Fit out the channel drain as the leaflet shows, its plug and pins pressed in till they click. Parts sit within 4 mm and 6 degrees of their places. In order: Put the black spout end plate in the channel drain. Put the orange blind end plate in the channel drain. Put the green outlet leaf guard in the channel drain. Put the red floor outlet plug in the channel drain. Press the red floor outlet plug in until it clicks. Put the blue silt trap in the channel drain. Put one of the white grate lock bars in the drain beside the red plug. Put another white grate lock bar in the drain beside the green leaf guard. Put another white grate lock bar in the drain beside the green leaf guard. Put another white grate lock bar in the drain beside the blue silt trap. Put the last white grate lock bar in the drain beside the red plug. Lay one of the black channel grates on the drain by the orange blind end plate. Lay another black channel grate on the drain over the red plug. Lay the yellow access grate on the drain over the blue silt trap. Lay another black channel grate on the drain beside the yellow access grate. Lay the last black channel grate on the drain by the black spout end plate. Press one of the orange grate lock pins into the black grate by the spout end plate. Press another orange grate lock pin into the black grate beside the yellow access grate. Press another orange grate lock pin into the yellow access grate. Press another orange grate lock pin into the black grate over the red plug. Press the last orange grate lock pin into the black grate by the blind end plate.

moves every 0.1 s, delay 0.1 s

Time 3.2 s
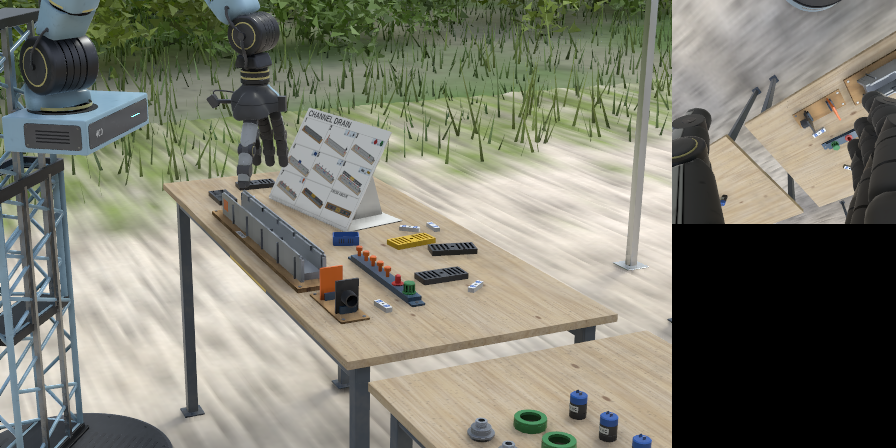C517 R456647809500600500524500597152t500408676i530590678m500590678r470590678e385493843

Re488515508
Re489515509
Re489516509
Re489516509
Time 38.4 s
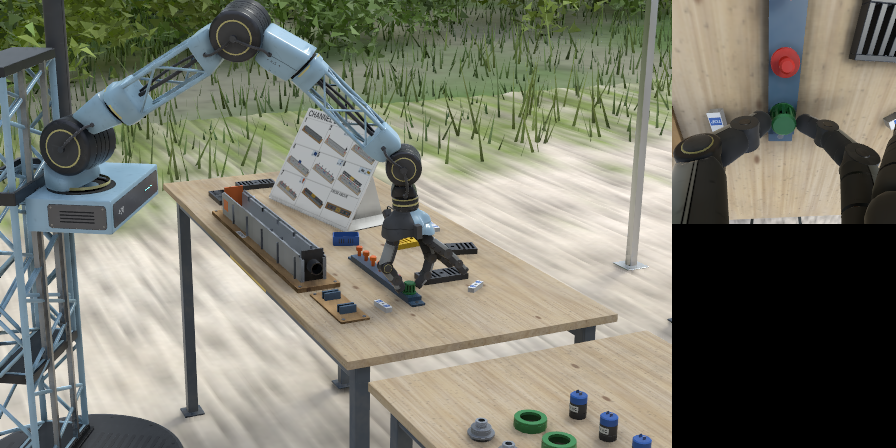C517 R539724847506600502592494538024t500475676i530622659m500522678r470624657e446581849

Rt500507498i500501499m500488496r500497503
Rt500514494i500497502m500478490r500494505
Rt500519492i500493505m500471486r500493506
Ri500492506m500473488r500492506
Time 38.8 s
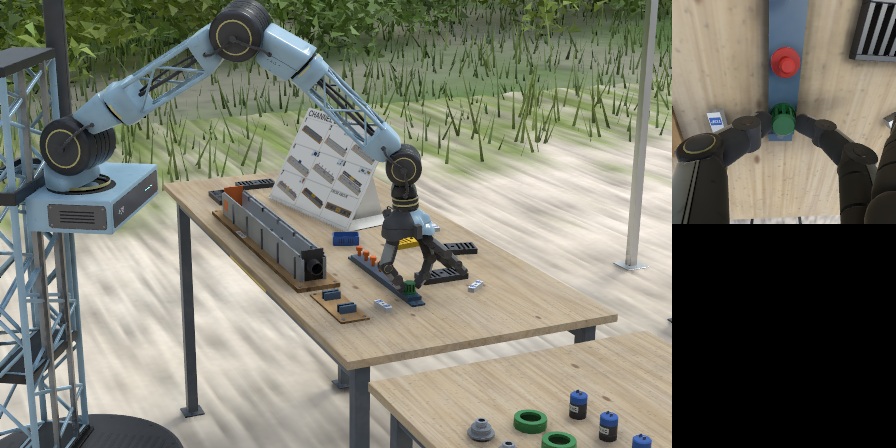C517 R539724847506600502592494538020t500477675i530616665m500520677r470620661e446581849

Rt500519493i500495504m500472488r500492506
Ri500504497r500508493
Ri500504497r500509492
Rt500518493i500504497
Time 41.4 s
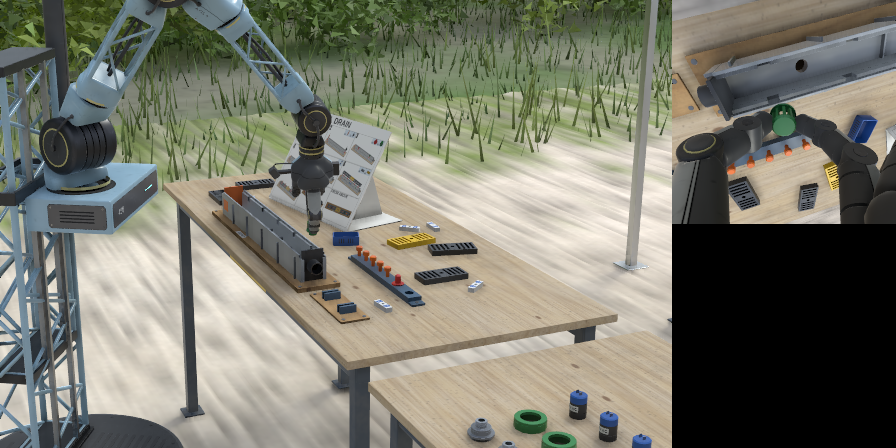C517 R477701893497598521478478595020t500477675i530626656m500520677r470625657e409550839

R475526520503482502500
R489531510502490502500
R496528504
R499517501
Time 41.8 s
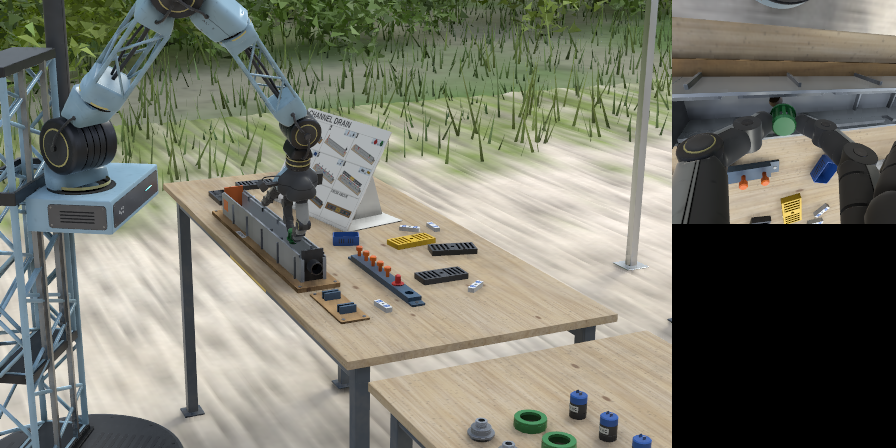C517 R470710898491597523462476589020t500477675i530626656m500520677r470625657e415554837

R500507500
hold
hold
hold
R500501500
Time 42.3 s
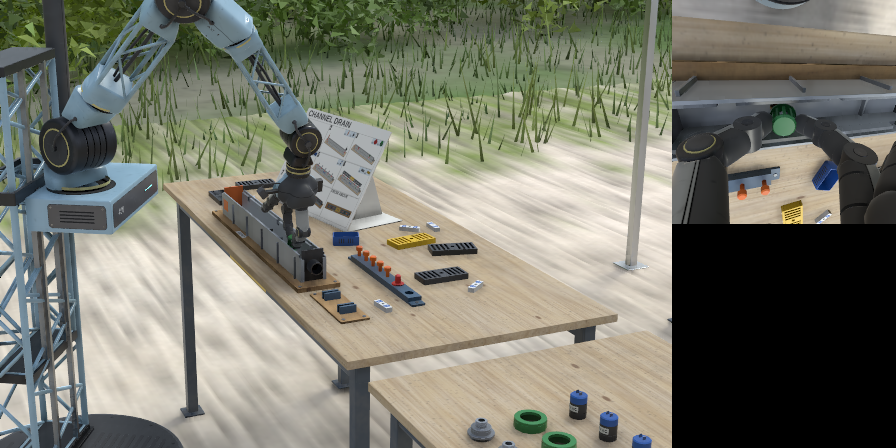C517 R470714898491597523462475589020t500477675i530626656m500520677r470625657e418557837

R501503501501501499500
R501505501
R501505500
R501505500
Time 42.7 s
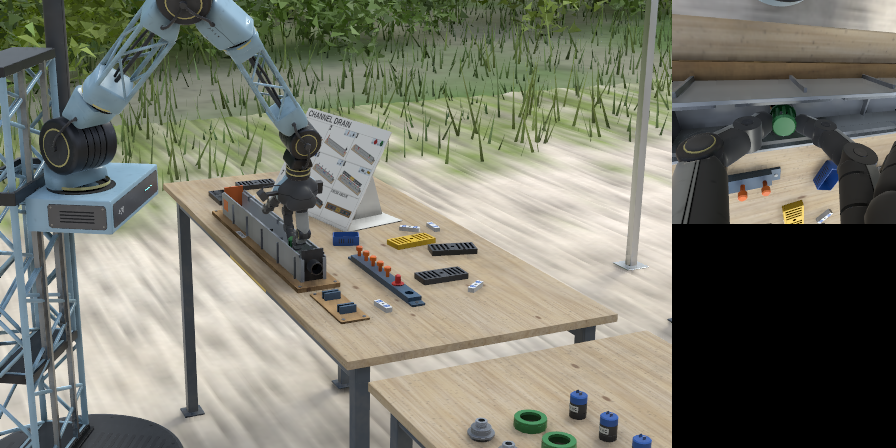C517 R470715899492597524463475589020t500477675i530626656m500520677r470625657e419558836

R500506500
R500506501
R500505501
R500505500
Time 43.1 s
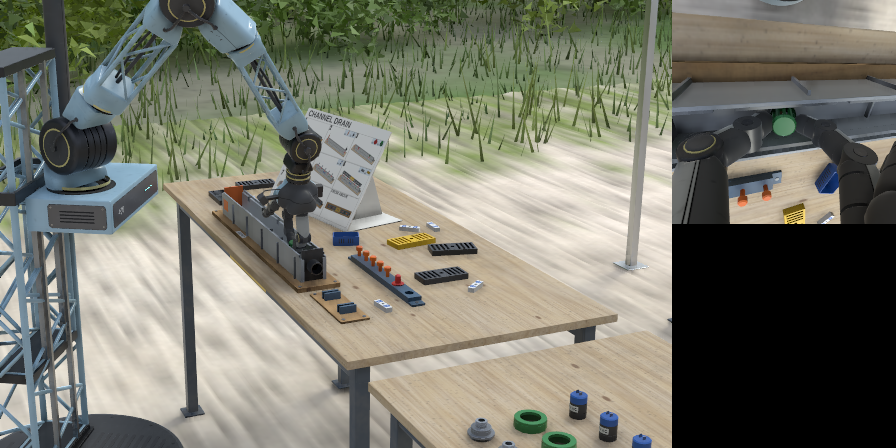C517 R471717899492597524463475589020t500477675i530626656m500520677r470625657e420559836

R500504499
R500503499
R501502499
R500501498
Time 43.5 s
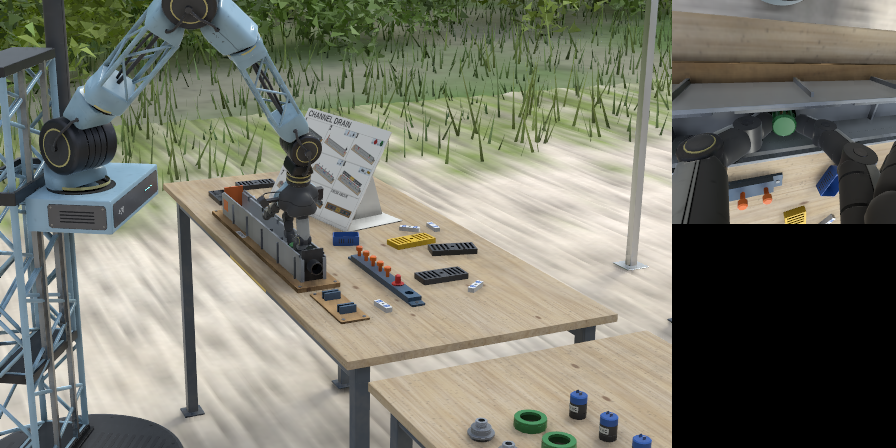C517 R471719899492597524463475589020t500477675i530626656m500520677r470625657e421560836

R501500497
R500500498499500499500
R500501501497500498500
R499502502495500498500
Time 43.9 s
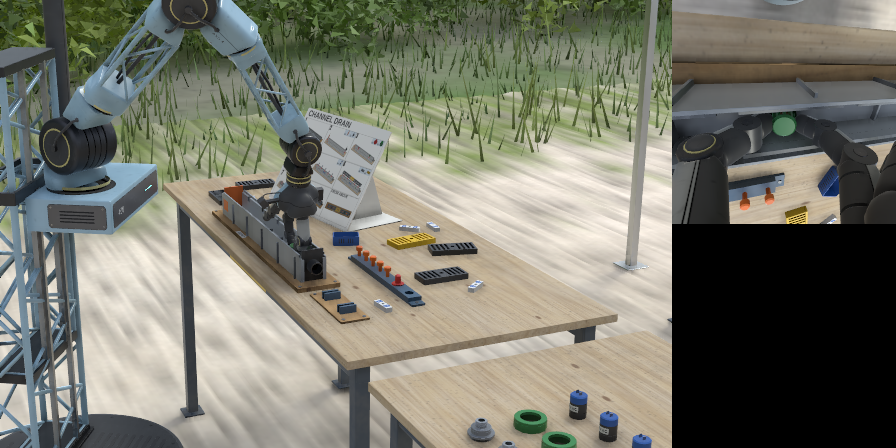C517 R471719898493597523463476590020t500477675i530626656m500520677r470625657e421560836

R499502502495500498500
R499502502495500498500
R499502502
R500502501497500499500
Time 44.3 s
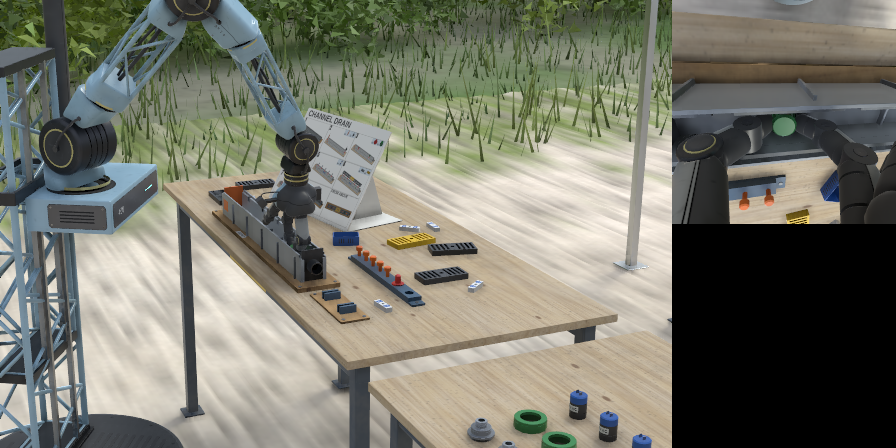C517 R471720899495598517462483591019t500477675i530626656m500520677r470625657e422557844

R500501500
hold
hold
hold
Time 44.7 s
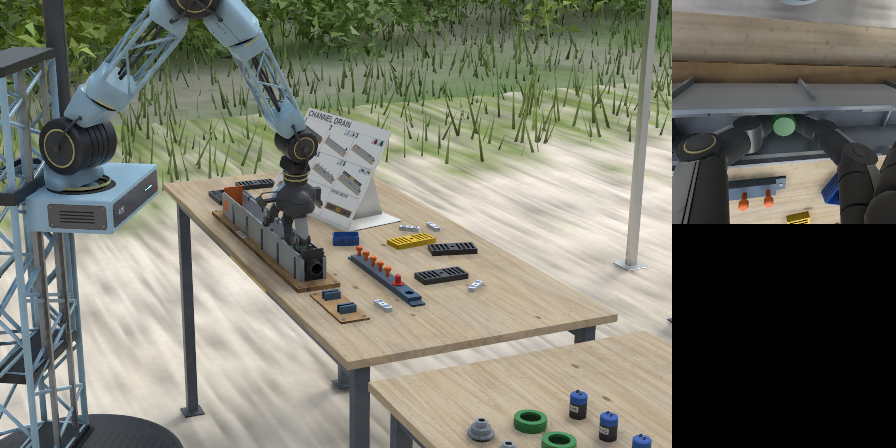C517 R471720899496599515462484591019t500477675i530626656m500520677r470625657e422556847

R500500500501499500500t500509497m500485495r500501499
Rt500499500m500499500r500501500
Rm500501500
Rt500499500
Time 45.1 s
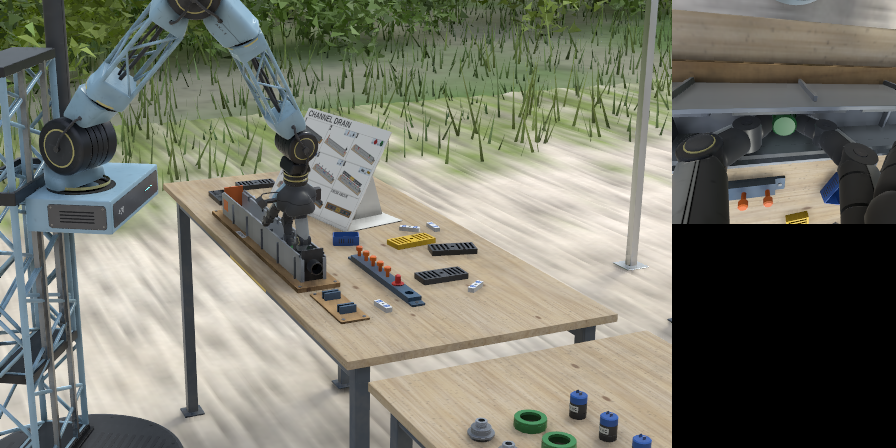C517 R471720899496599516461484591022t500476675i530626656m500522678r470625657e422556846

Rr500501500
R499498500t500499500m500500499r500499502
R499489500t500495500i500500501m500504500r500500501
R500479500t500492500m500507500
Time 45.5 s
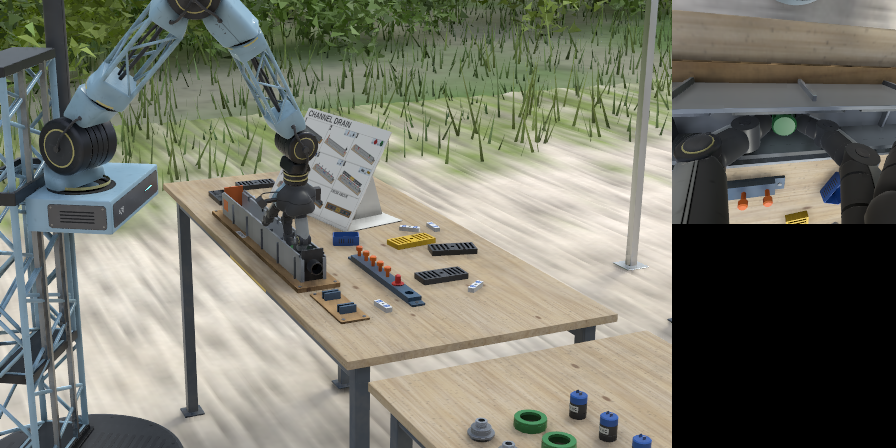C517 R470720899496599516462484591025t500475676i530626656m500523678r470624657e422556846

R500472499m500507500
R502471498500502500500t500496500m500504500
R513474492499511500500t500499500m500501500
R528479483498522501500
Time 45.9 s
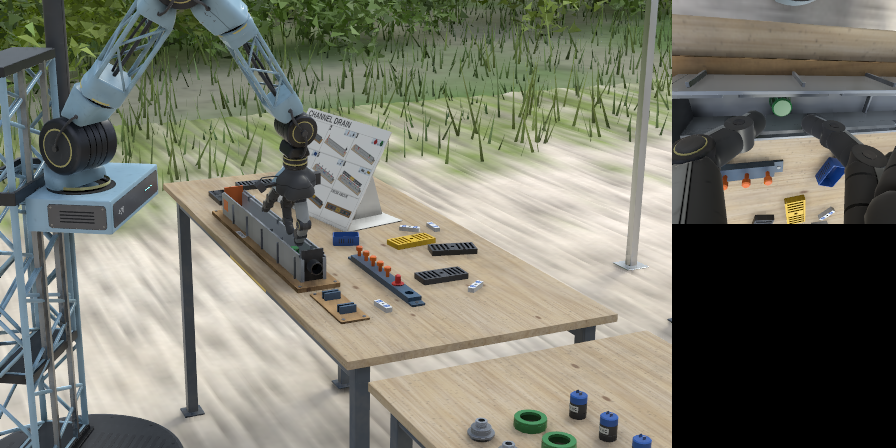C517 R471709898497599516464484592038t500468676i530625656m500530678r470624658e415551846

R543487474498531501500
R551494468498535501500i500499500
R555499465498537500500
R556501465498538500500
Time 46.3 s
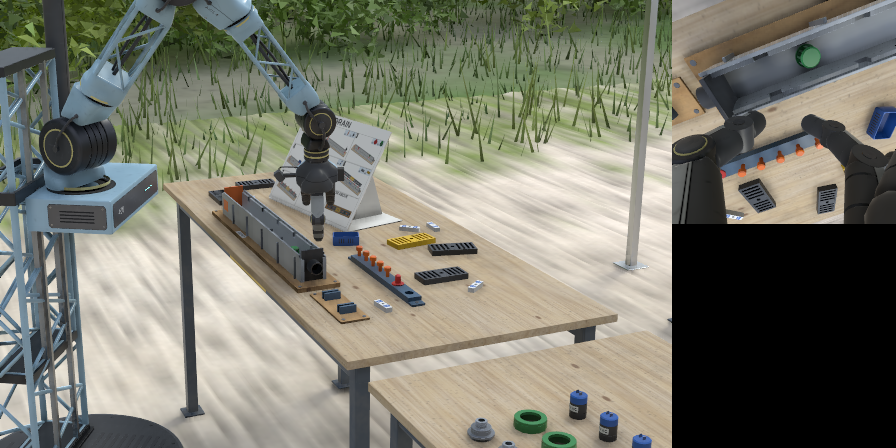C517 R491704886502599513512487598038t500468676i530624657m500529678r470624658e416551849

R556503465498538501500
R556505465498538501500i500501500
R556509465498538501500i500500501
R556511465497537501500i500500501
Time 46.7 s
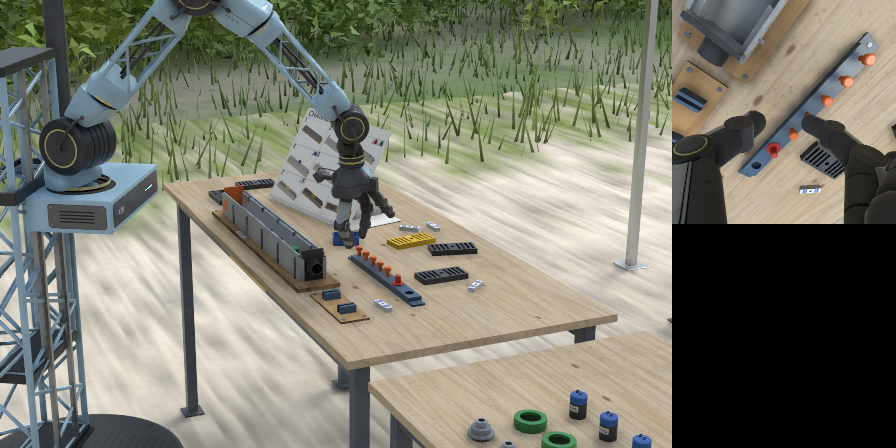C517 R514706872506599509561490579038t500468676i530626656m500529678r470624658e427558852

R552517467498536501500
R546522472498533501500
R530526481499525500500
R516525491499516500500
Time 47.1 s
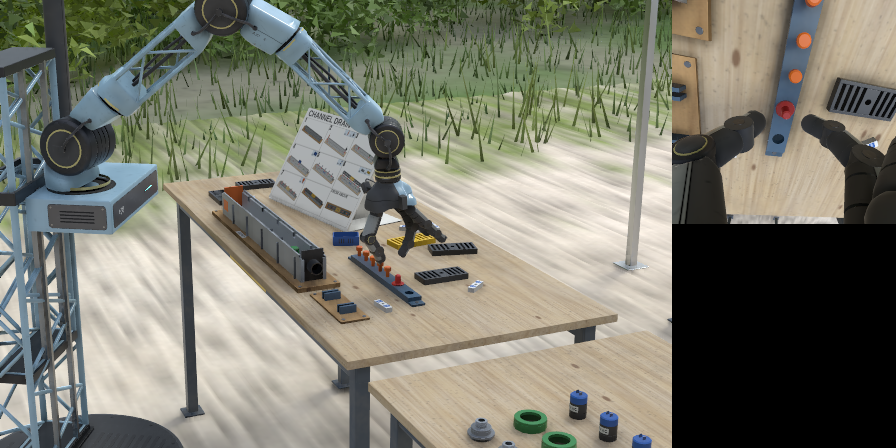C517 R531713862505600504588493547038t500468676i530623658m500529678r470624658e437567855

R504517497
hold
Ri500502498
hold
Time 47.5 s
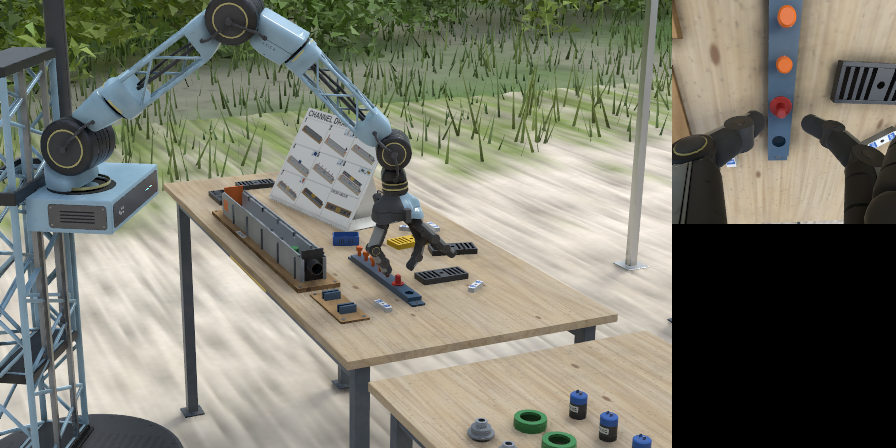C517 R533718860506600503592493539038t500468676i530623658m500529678r470624658e442573857

hold
R500506501t500503500i500502498m500497500
R499510500499501500500t500504500i500502498m500496500
R499513500t500504500m500495500
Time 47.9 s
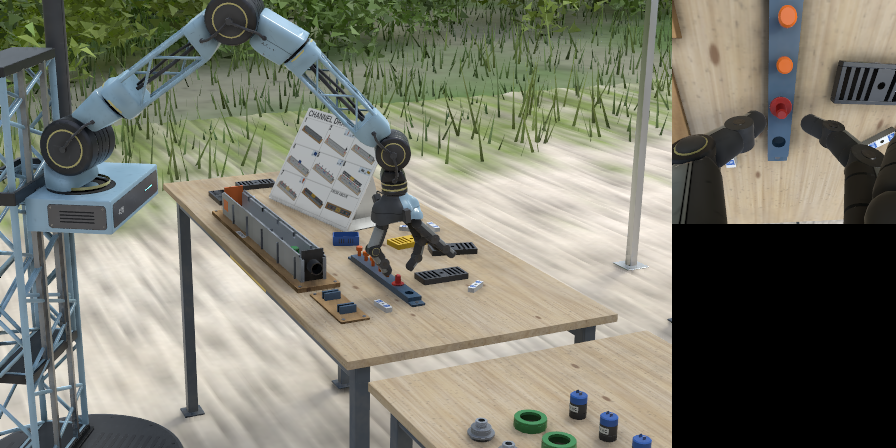C517 R533720860506600503592493539036t500469676i530623659m500528678r470624658e442573857

R499511500t500504500m500496500
R499509500t500504500m500496500
R500506500t500504500m500496500
R500503500t500504500m500496500
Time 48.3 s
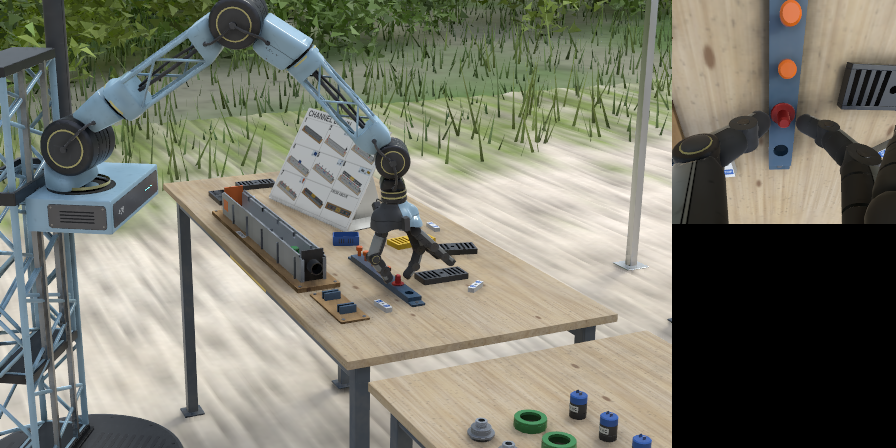C517 R533724860506600502592494538026t500474676i530622659m500523678r470624658e444575858

Rt500504500m500496500
Rt500504500m500496500
Rt500504500m500496500
Rt500504500m500496500
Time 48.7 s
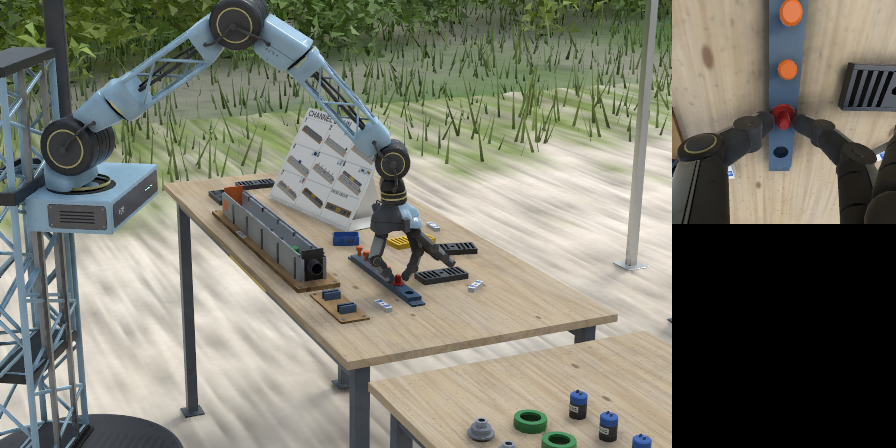C517 R533725860506600502592494538017t500478675i530622659m500519678r470624658e444576858

Rt500504500m500496500
Rt500504500m500495500
Rt500499500m500499500
Rt500506498i500501499m500489496r500499501
Rt500513495i500497502m500479490r500495504
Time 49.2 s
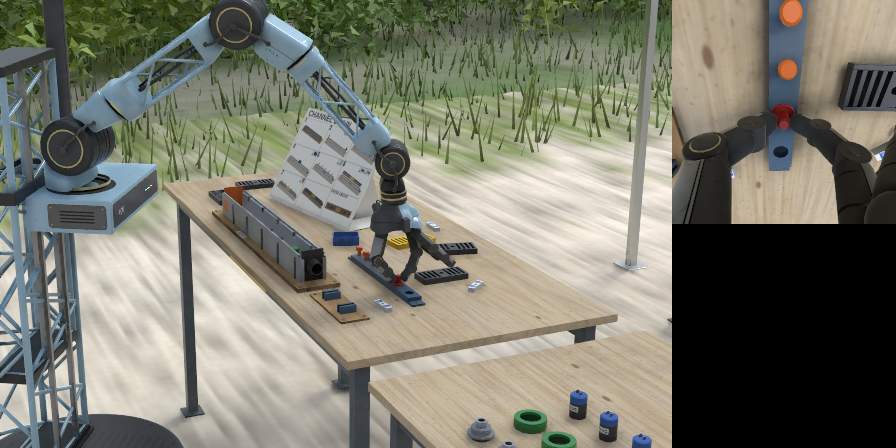C517 R533724860506600502592494538011t500481676i530622659m500515678r470624658e444576858

Rt500518492i500493505m500473486r500492507
Ri500492506r500492507
Rt500518492i500495504m500473487r500492506
Ri500498501r500492506
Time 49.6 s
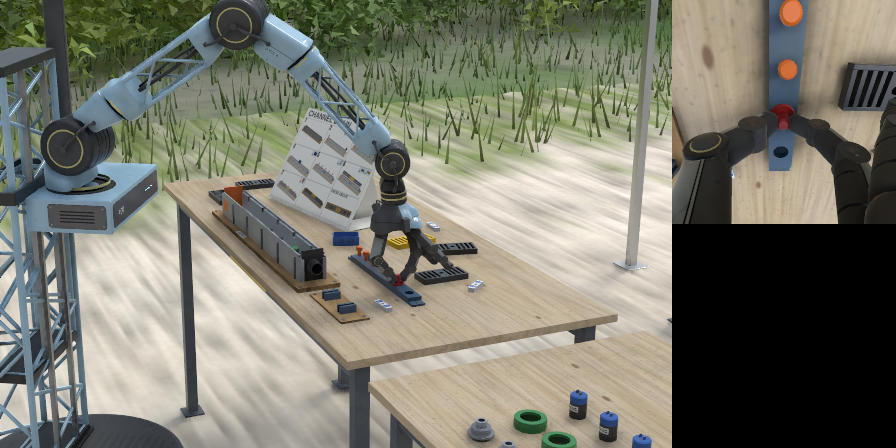C517 R533725860506600502592494538007t500483675i530610669m500513677r470616664e444576858

Rr500495504
Ri500499500r500498501
Ri500495503
Ri500493504r500499501
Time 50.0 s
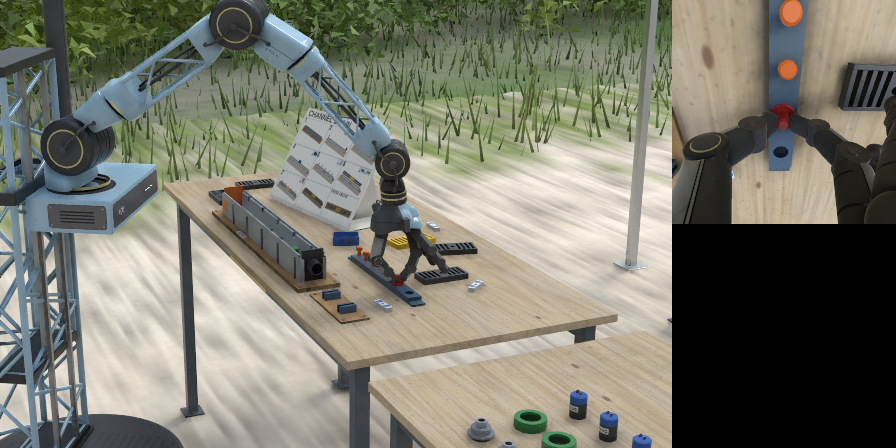C517 R533724860506600502592494538007t500483675i530608670m500513677r470608670e444576858

Ri500508494r500505496
Rr500509494
hold
Ri500510492r500509493
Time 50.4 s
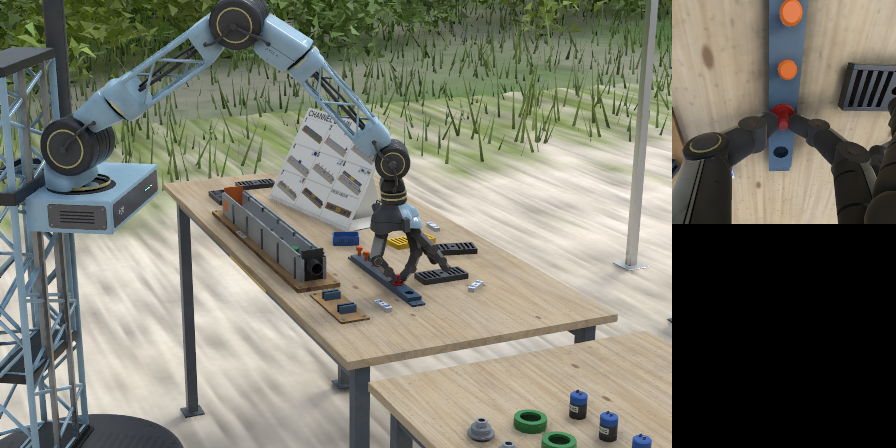C517 R533724860506600502592494538007t500483675i530614665m500513677r470615665e444576858

Ri500510492r500506495
Rr500506495
Ri500505496r500507494
hold
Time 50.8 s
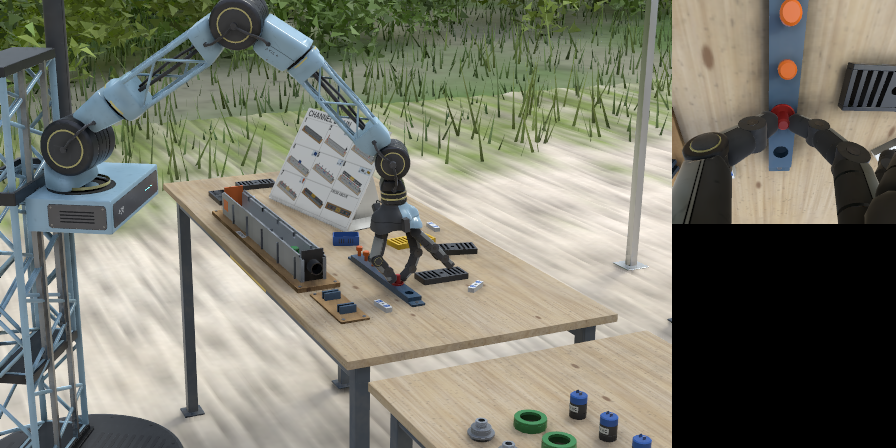C517 R533724860506600502592494538007t500483675i530623658m500513677r470622660e444576858

hold
hold
R499487502500502500500i500502498r500501499
R496473506500505499500
R485462519500510499500
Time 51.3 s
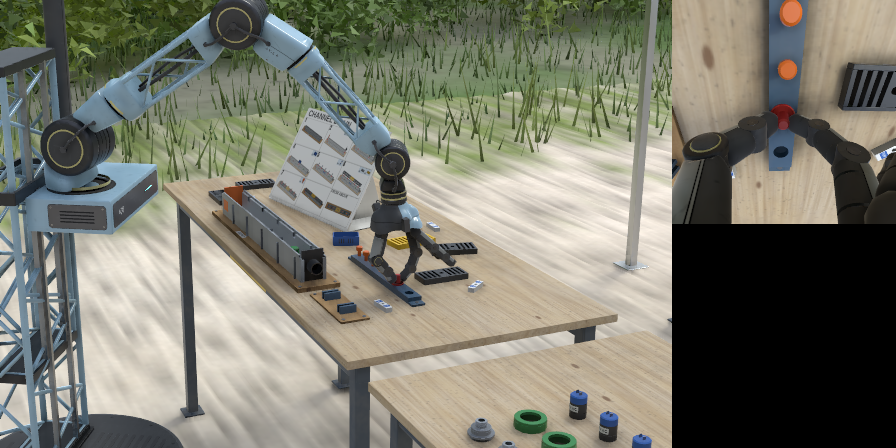C517 R533722861506600502593494536007t500483675i530625656m500513677r470625656e442572859

R473463533501515498500
R464469546501518498500e468461532
R459475552501519498500
R457482555500519499500
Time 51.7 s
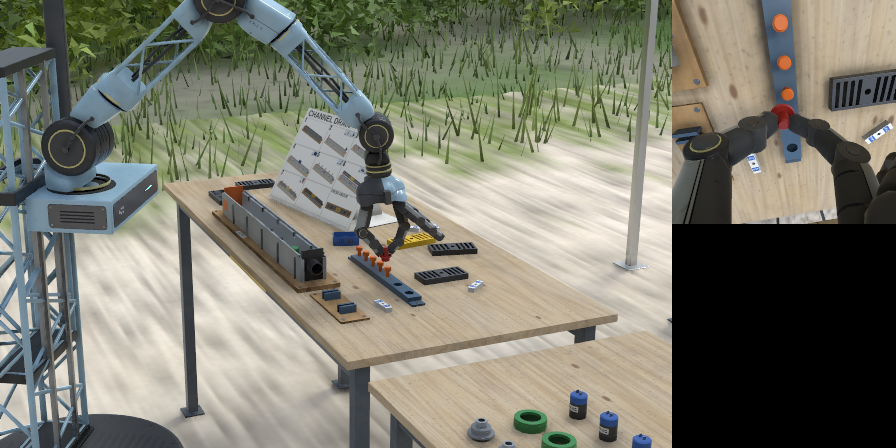C517 R522708875510600501598490516007t500483675i530626655m500513677r470625657e430557871

R457486556500519499500
R458489553500518499500
R460491550500517499500
R462493548500516499500e475484527
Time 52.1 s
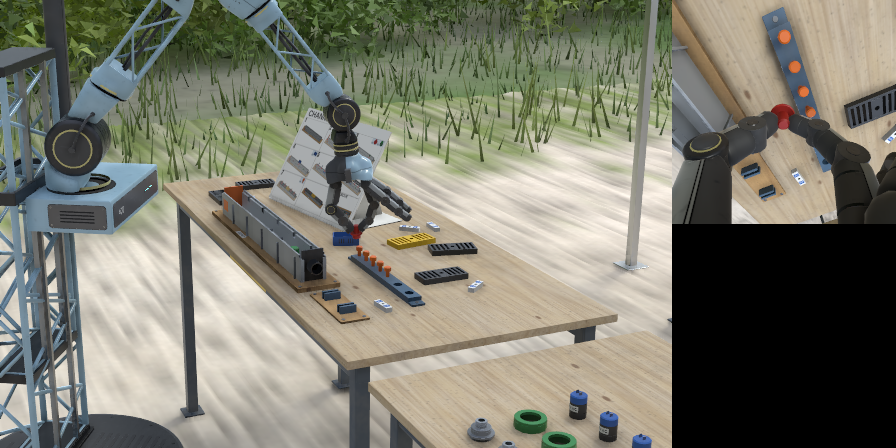C517 R506703894512599499599488493007t500483675i530626655m500513677r470625657e420549884

R463494548500516499500e478487516
R464495546500516499500e480489511
R465495545500515499500e482491512
R466495545499515499500e482492517
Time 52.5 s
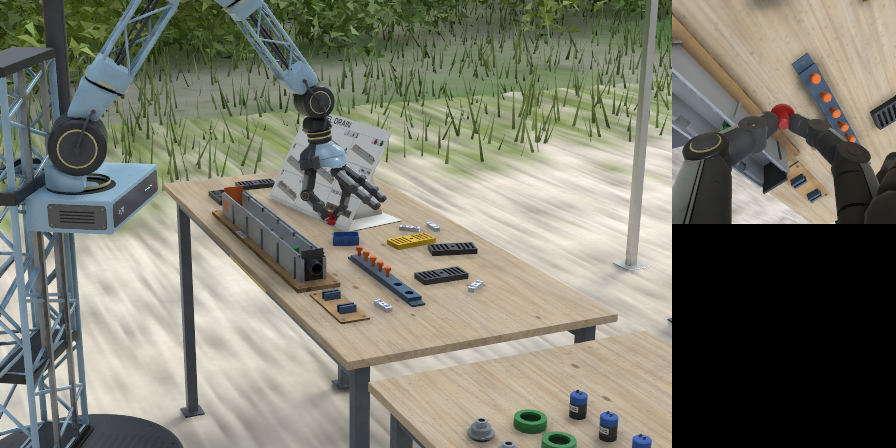C517 R489700914514599495594485468007t500483675i530626655m500513677r470625657e408542895

R466496543499515499500
R466497543499515499500
R466498544500514499500
R465498544500515499500
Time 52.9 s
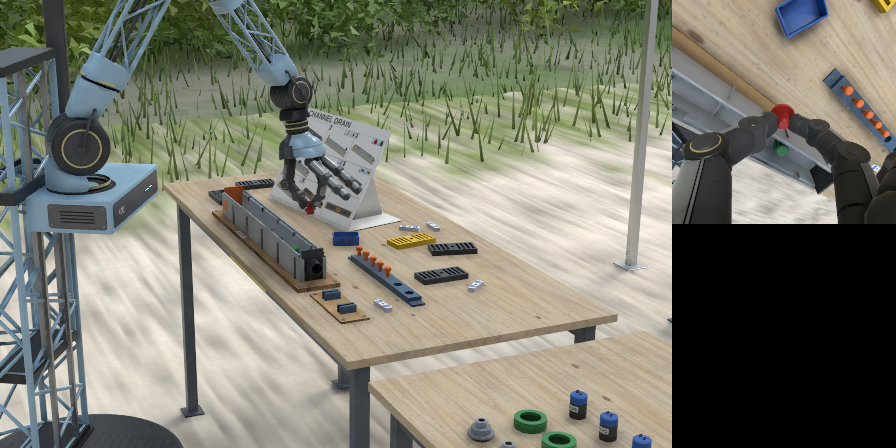C517 R476698932515598490585482450007t500483675i530626655m500513677r470625657e400540906

R465498545499515499500
R464498547499515499500
R463500548499516499500
R461500549499517499500
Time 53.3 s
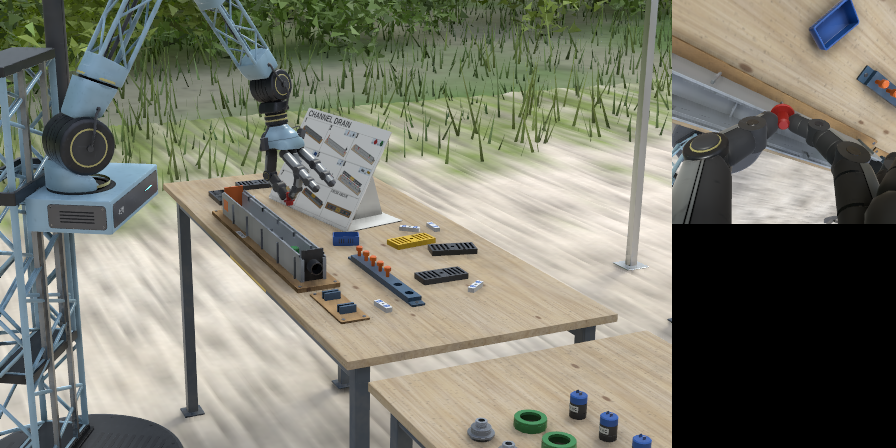C517 R463698948515598487574480435007t500483675i530626655m500513677r470625657e394539915

R459502553498518499500
R458504555498519500500
R457509556498519500500
R462515549499517500500
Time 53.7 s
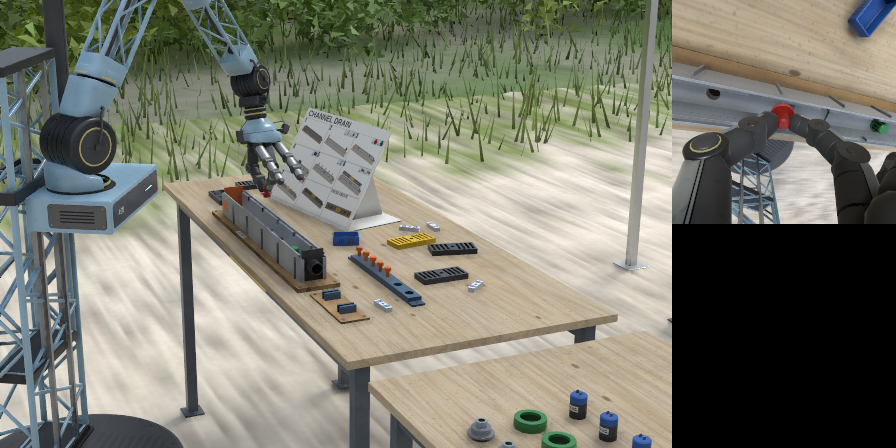C517 R444699971512597480552477418007t500483675i530626655m500513677r470625657e386543932

R473524535499513500500
R486530519500508500500e508519527
R495532506500504500500e512517521
R499526501
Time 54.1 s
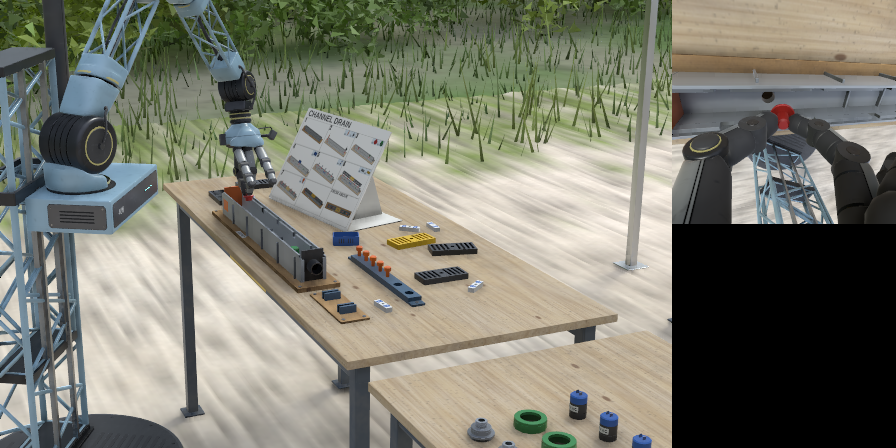C517 R434709984509597477538475411007t500483675i530626655m500513677r470625657e387550944

R500514499
hold
hold
R500499500
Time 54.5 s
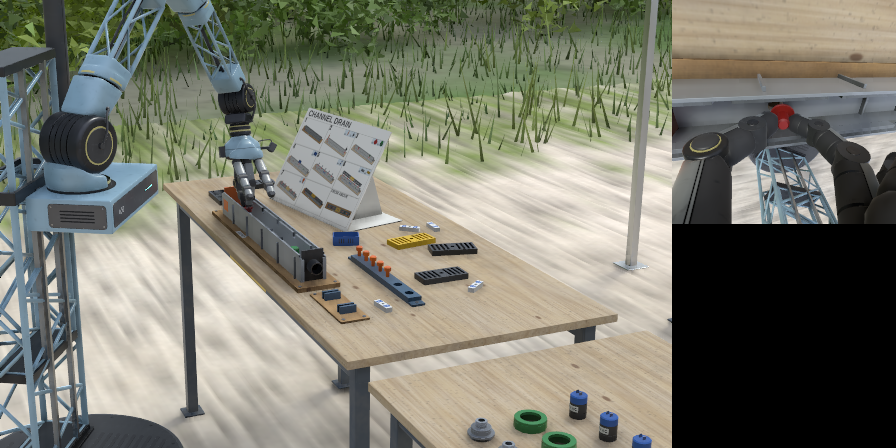C517 R434714983509597477537475411007t500483675i530626655m500513677r470625657e388552946

hold
R499501500501499499500
R498503500501499498500
R498504501
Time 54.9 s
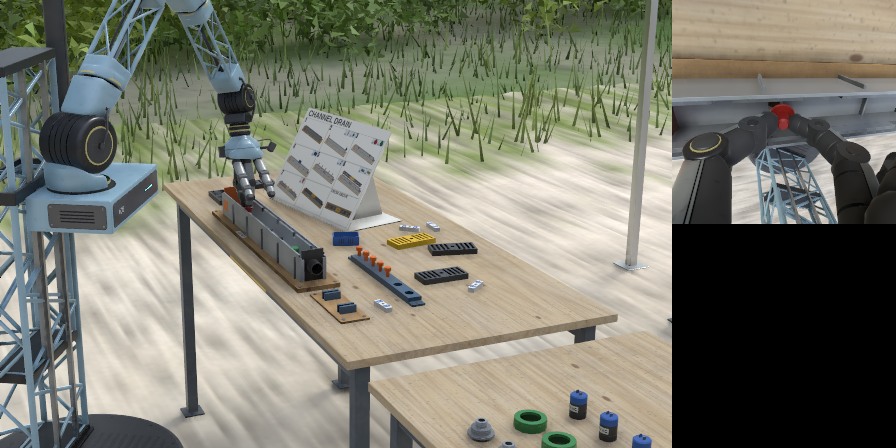C517 R434714984510597478538476411007t500483675i530626655m500513677r470625657e387552947

R500505500
R501506499
R500506499
R499506500
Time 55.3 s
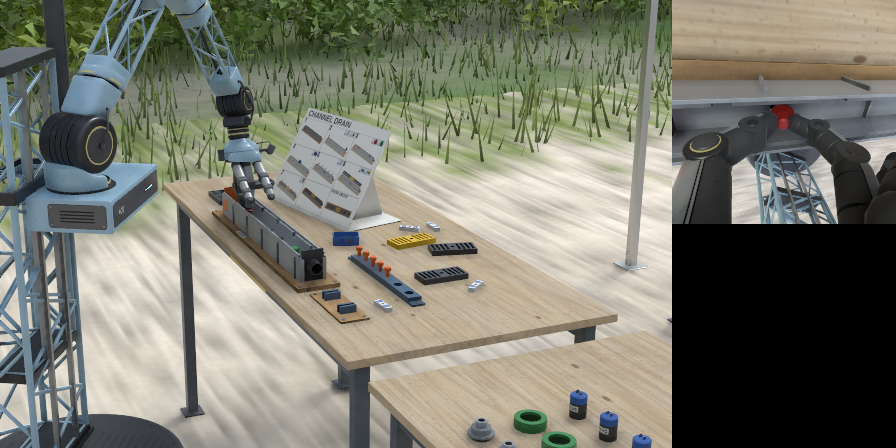C517 R434717984511597478538475411007t500483675i530626655m500513677r470625657e388553948

R500506500
R500505499
R500504500
hold
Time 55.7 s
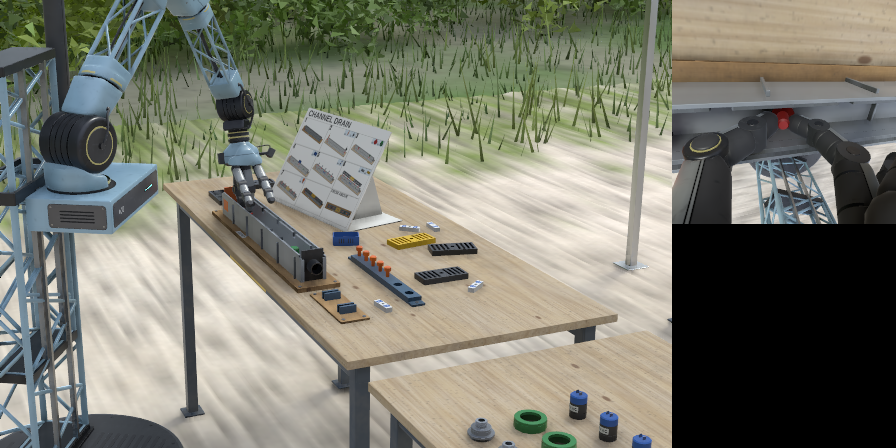C517 R434719984511597478538475411007t500483675i530626655m500513677r470625657e388554949

R499501501
R499500502
R499501502501500500500
R500501500503500501500
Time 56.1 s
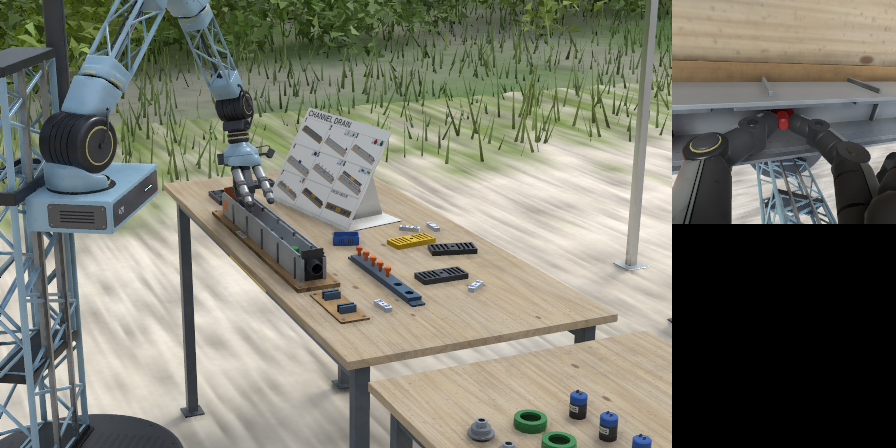C517 R434719984511597478538475411007t500483675i530626655m500513677r470625657e388555950

R501501498506500502500
R501501497507500503500
R501502496507500503500
hold
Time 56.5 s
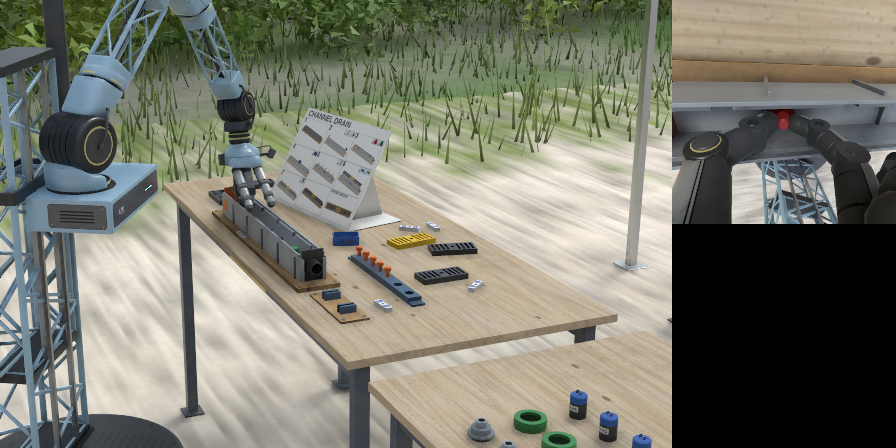C517 R434719984508598485538483409007t500483675i530626655m500513677r470625657e391553946

R501502498
R500502500
hold
hold
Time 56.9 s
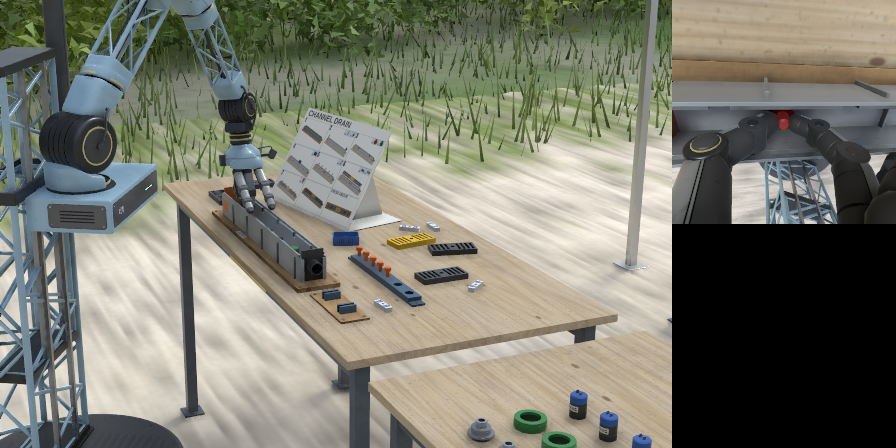C517 R434720984507599487538486409007t500483675i530626655m500513677r470625657e392552944

Rt500511496m500483493
R500502499500499500500t500502499m500497499r500501500
Rt500499500m500501500
R500501499500500500500
R500501500t500499500
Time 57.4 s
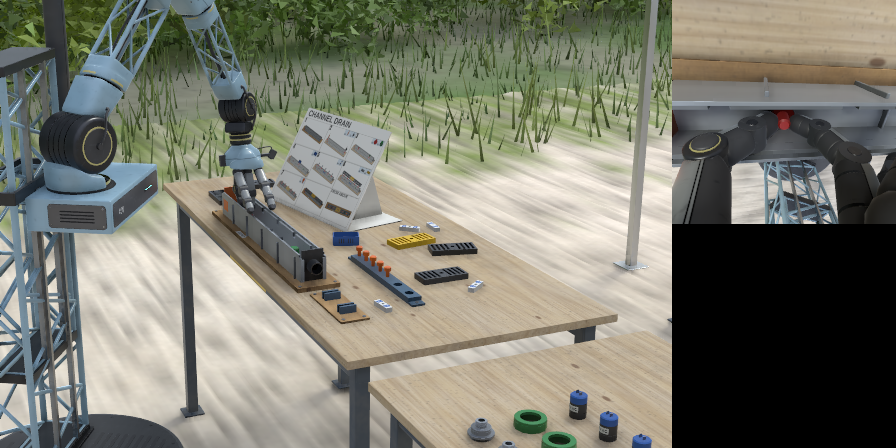C517 R434720983507599487539486409010t500482675i530626655m500516678r470625657e393553944

R500500500t500499500m500500499
R500495500t500496500m500503500
R500489500t500493500i500499501m500507500
R500485500m500507500r500499500
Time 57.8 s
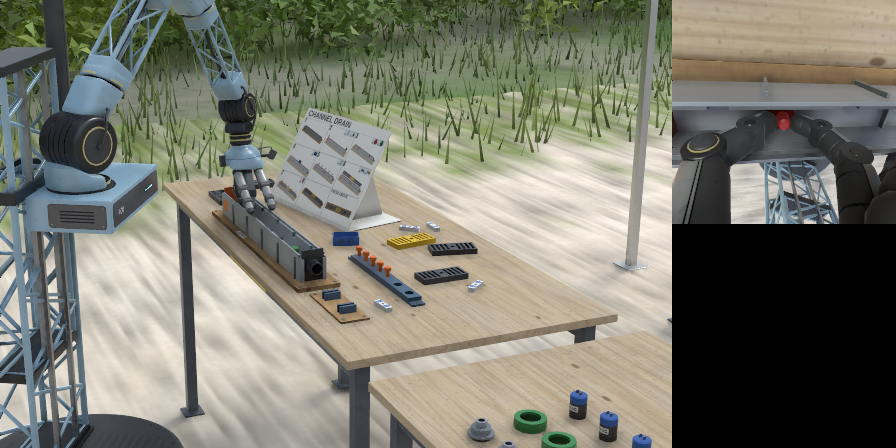C517 R434720983507599487539486409013t500480675i530626655m500517678r470625656e392552944

R500487500t500497500m500504500
R500492500i500499501
Rt500501501
Rr500501500
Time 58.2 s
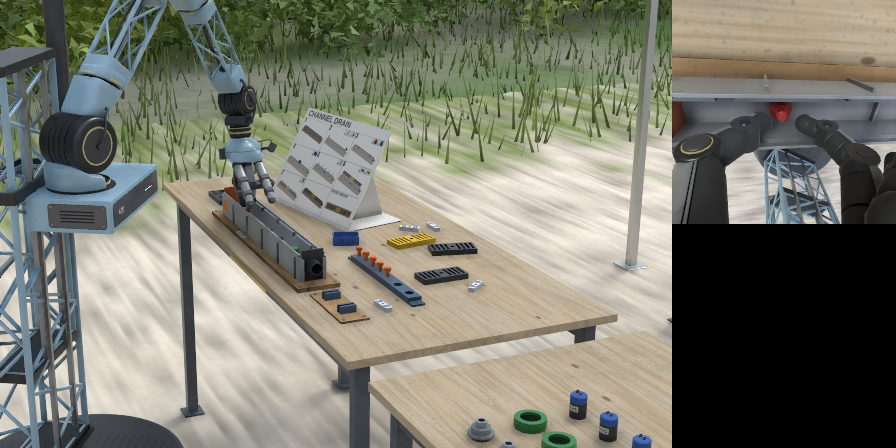C517 R434714984507599487539486409024t500475675i530625656m500522678r470624657e390549941

Rr500500501
Rr500500501
R502499495
R506497486
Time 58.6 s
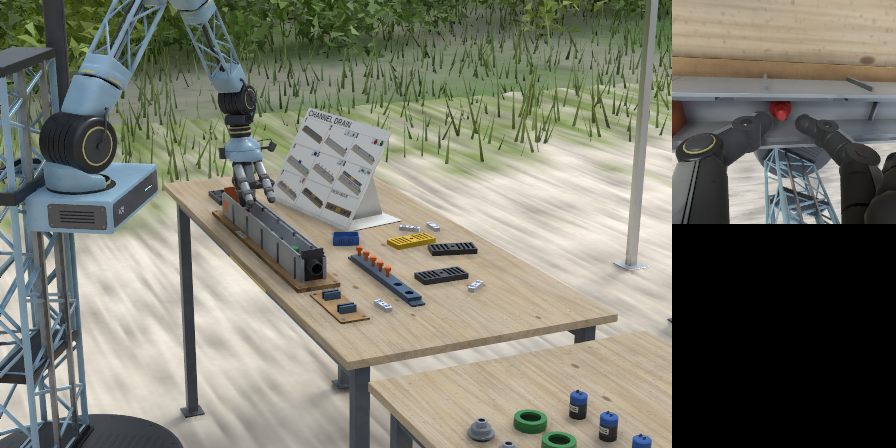C517 R434715983507599487539486409023t500476676i530625656m500522678r470625657e390550941

R508498482r500501499
R506503486
R502509494
R501513498
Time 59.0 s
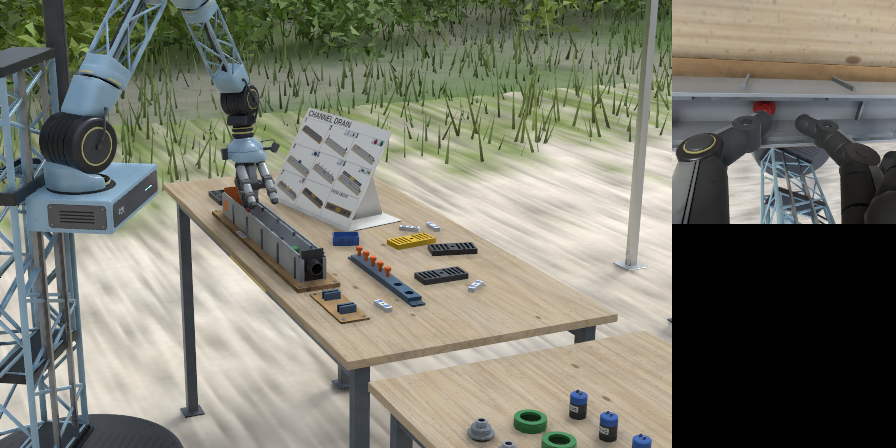C517 R436714978507599488539486409024t500475676i530625656m500522678r470623658e392549938

R501516497
R501521496t500498501
R500521496
R501519494t500494503
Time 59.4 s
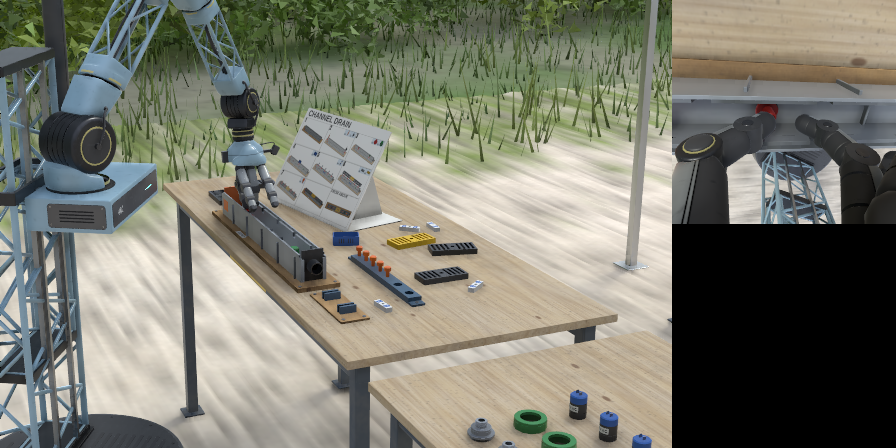C517 R436716979507599490539488409019t500480673i530625656m500522678r470623658e393549939

Rt500492505
Rt500491506
Rt500490507
Rt500489507
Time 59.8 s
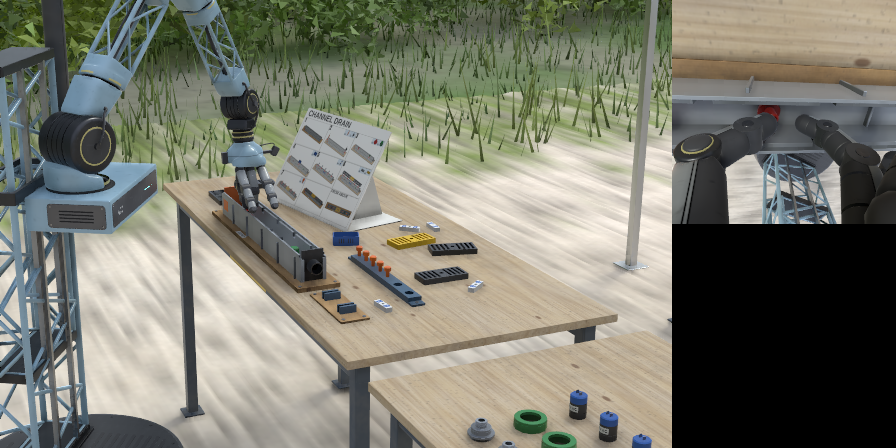C517 R436717979507599491539489409019t500480672i530625656m500522678r470623658e393549938

R502520494t500488508
R502523494t500487508
Rt500486508
Rt500485508
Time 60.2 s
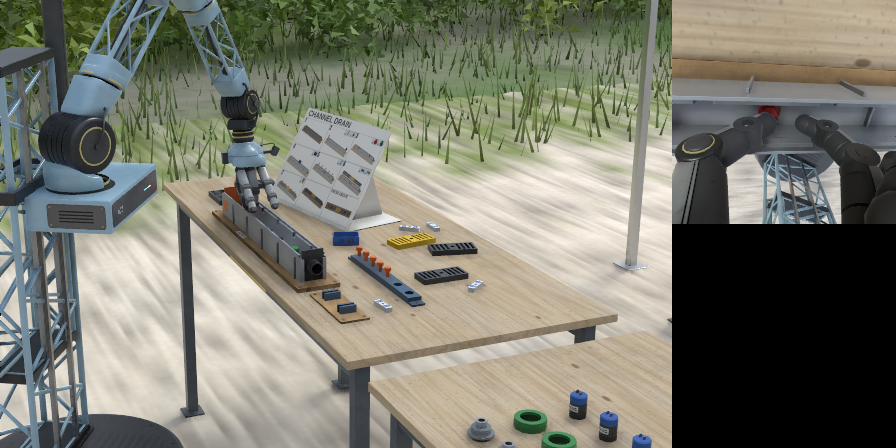C517 R436717980507599491539489409024t500475675i530625656m500522678r470623658e394551940

hold
Rt500503501r500501499
Rt500507500
R499504495t500513497r500499500
